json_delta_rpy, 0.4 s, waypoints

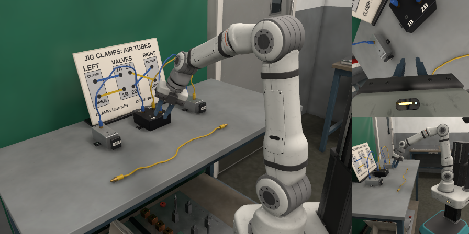R 397 -378 120, 44 -15 -89, -90 -12 -42, 28. Base. Camera 348 659 598, -1 -90 -43, -100 2 -3

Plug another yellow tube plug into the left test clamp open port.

{"arm": {"position": {"x": 33.2, "y": 81.3, "z": -11.4}, "rotation": {"roll": 26.6, "pitch": 1.2, "yaw": -21.1}}, "base": {"forward": 0.0, "left": -0.1, "turn_left": 0.0}}
